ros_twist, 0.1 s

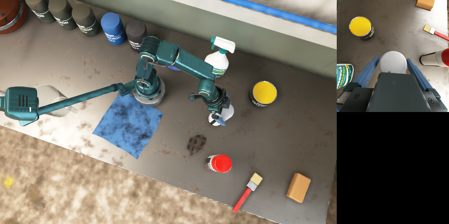R 261 217 1067, 34 36 -87, 73 -69 0, 80. Camera 322 -69 1913, -19 10 -98, 44 90 1

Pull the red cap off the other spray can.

twist: {linear: {x: -0.088, y: -0.107, z: -0.001}, angular: {x: 0.00, y: 0.00, z: 0.00}}
gripper: {position: 0.080}
